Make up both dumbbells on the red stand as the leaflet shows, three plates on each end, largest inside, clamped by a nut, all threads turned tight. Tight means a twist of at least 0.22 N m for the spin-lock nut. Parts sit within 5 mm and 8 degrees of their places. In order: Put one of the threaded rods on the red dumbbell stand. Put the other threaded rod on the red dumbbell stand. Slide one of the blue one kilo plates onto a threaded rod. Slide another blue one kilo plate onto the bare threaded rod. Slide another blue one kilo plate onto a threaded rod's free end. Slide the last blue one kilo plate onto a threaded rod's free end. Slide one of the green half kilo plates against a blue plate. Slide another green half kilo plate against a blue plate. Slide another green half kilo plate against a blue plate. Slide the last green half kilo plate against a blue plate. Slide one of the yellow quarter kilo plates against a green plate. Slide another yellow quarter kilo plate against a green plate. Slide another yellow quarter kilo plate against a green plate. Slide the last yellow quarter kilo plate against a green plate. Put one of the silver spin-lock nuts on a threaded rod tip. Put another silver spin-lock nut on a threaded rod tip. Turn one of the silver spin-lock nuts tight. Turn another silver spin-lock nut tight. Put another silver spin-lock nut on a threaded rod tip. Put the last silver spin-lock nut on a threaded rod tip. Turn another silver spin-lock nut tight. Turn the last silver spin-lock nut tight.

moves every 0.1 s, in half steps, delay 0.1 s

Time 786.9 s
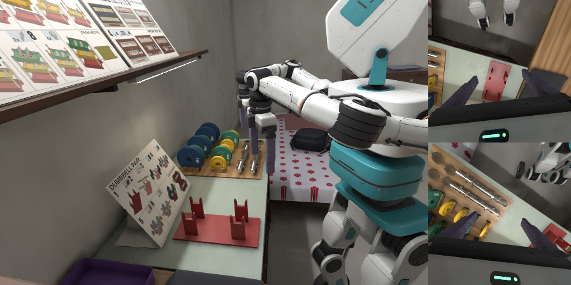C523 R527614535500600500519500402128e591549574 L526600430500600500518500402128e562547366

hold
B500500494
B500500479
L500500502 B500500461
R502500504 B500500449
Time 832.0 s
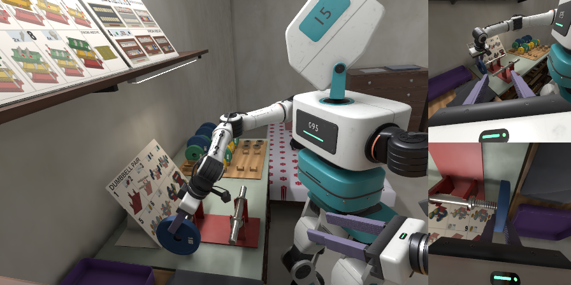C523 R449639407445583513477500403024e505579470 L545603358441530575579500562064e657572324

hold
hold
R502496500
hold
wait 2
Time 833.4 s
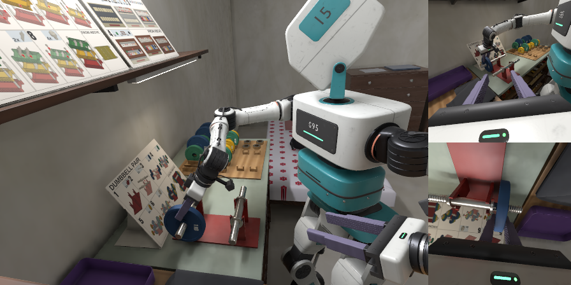C523 R453640422445583513477500403024e500578487 L545603358441530575579500562064e657573324

R503498512e501498506
hold
hold
hold
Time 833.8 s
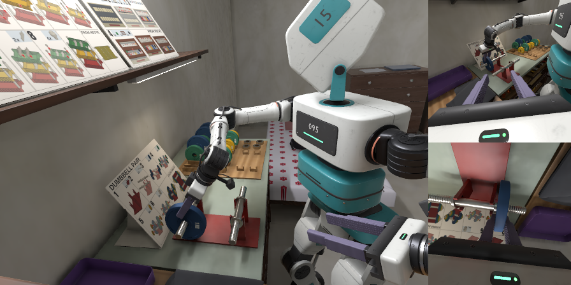C523 R453639424445582513476500403034e499578490 L545603358441530575579500562064e657574324

hold
hold
hold
hold
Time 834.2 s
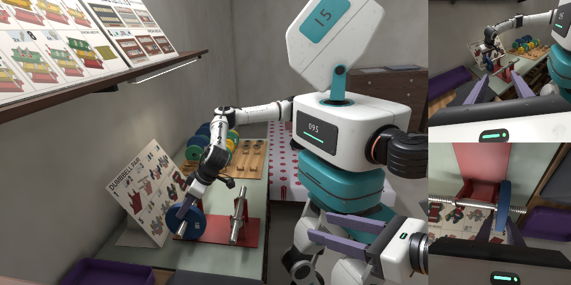C523 R453639425445582514476500403036e500578490 L545603358441530575579500562064e657574324

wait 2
R512484497
R523464493500500500512
R537438492
R544422493
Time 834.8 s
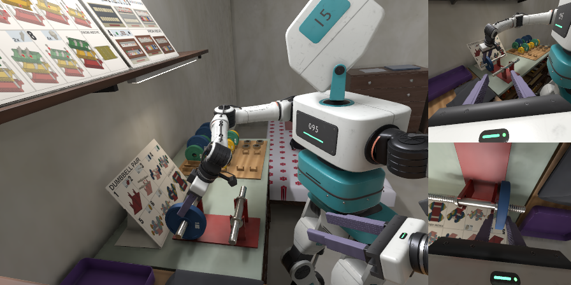C523 R455636424445582514476500403036e500576489 L545603358441530575579500562064e657574324

R533424508e503456510
R519440530500500498500
R507464562
R504484588500500496500
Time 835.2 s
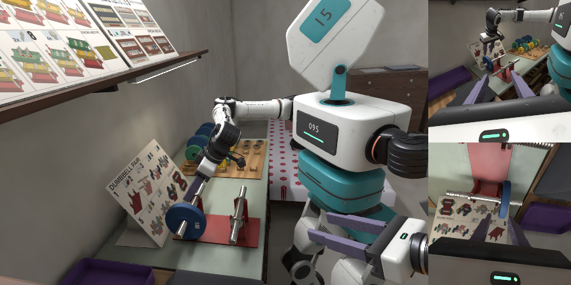C523 R463620426445583513477500403048e500568492 L545603358441530575579500562064e657574324

R503496602500502496500
R504502606e510504606
R502504606500502496500e517504603
R502504606e527502602
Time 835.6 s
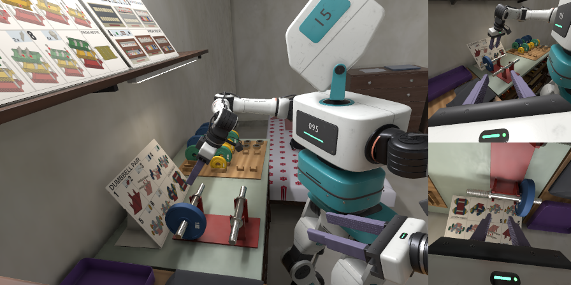C523 R463618447447584513476499403048e501568514 L545603358441530575579500562064e657573324

R504506606502500496500
R504504604502500496500
R504502604500502496500
R504504606
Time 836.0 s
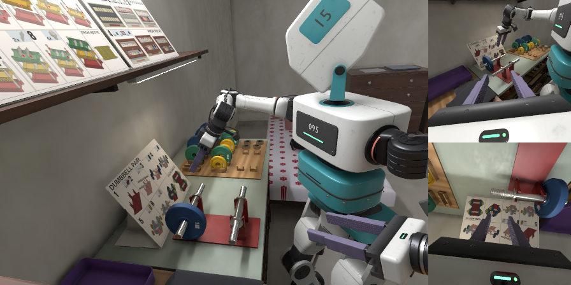C523 R464619471449585512476500403048e508570537 L545603358441530575579500562064e657574324

R504504606500502496500
R504504604e569510579
R504502604e574508570
R504502606502502498500e578508564
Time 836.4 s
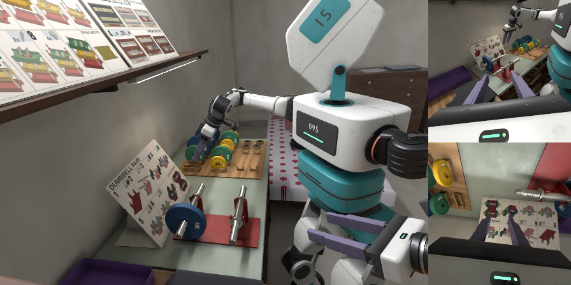C523 R465620494451586512475499403048e522573556 L545603358441530575579500562064e657574324

R504504606500502496500
R502502604500500496500
R504504604
R504504604500502498500
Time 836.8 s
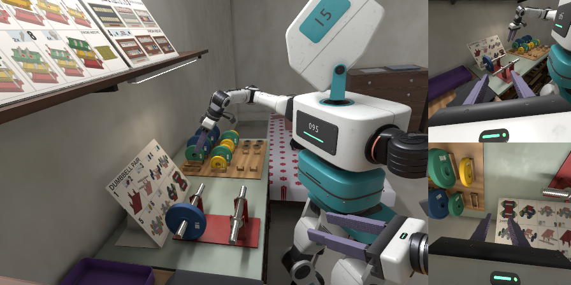C523 R465620517453587512475499403048e540576570 L545603358441530575579500562064e657574324

R504502604500502498500
R502502606500502496500
R502504606
R504504604
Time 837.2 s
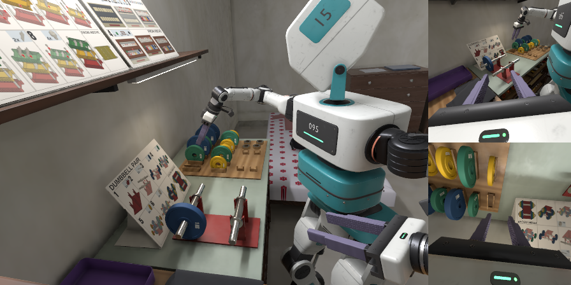C523 R466621541454588511475499403048e556579576 L545603358441530575579500562064e657574324

R504502604500500498500
R504502604
R504504606502502498500e526510501
R504504604502502498500e512510501
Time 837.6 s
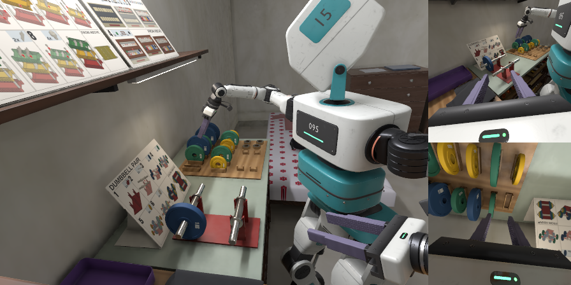C523 R467622564456589511475499403048e566580578 L545603358441530575579500562064e657574324

R499508599500502498500
R496516589500502498500
R489534564
R480546536
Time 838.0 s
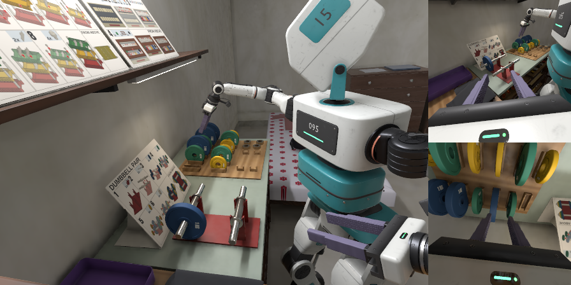C523 R467623584458590510474499404048e568581578 L545603358441530575579500562064e657573324

R482536516
R490518503
R496506500
R500502500
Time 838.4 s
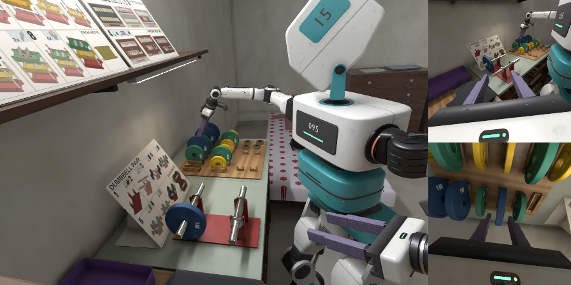C523 R463631591458590511474499404048e566580578 L545603358441530575579500562064e657573324

hold
hold
R492514501
R484530504
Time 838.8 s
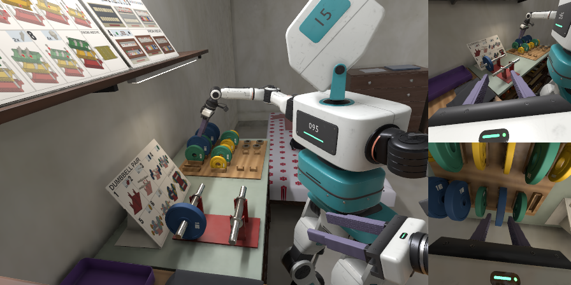C523 R463632591458590511473500404048e566580578 L545603358441530575579500562064e657573324

R478546504
R477550507502500500500
R483540506
R488526503
